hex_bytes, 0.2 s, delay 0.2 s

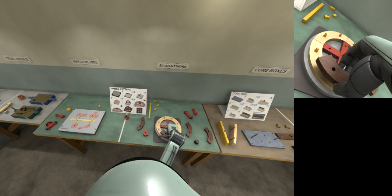R 182 796 364, 1 100 0, 22 -1 98, 31, tips 19 30 148, 30 80 150, 8 81 149, -14 52 67. Base. Head -9 45. Camera 896, 0 71 71, 100 0 0

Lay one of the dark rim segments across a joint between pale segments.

8057FF82A7F57CF806DBB800800800800800800800800800800800800800800800800800
